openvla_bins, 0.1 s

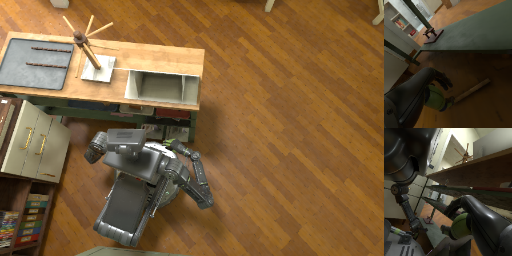R -182 124 1727, -80 -4 60, -41 -69 -60, 24, tips 15 27 125, 24 67 126, 7 66 125, -10 40 66, -21 39 60. L -660 67 2163, -5 25 97, 76 64 -13, 22, tips 15 -29 125, 24 -65 126, 6 -65 125, -10 -40 66, -21 -39 59. Base. Camera 2169, 2 -30 -95

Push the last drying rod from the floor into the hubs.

128 128 128 128 128 128 64 128 128 128 128 128 128 128 128 128 128 128 128 128 128 128 129 129 132 125 130 126 58 128 128 128 128 128 128 128 128 128 128 128 128 128 128 128 128 128 128
